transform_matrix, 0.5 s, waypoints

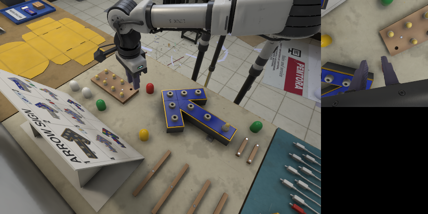R 699 -128 118, -1 1 -100, -24 -97 0, 28. Base. Camera 977 205 548, -48 -36 -80, -64 77 4
matrix: 0.971 -0.238 -0.006 0.699 -0.238 -0.971 0.006 -0.128 -0.007 -0.005 -1.000 0.118; gripper: 0.028
base: 0.000 0.000 0.000

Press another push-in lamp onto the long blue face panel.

matrix: 0.971 -0.239 -0.001 0.715 -0.239 -0.971 0.003 -0.187 -0.001 -0.003 -1.000 0.059
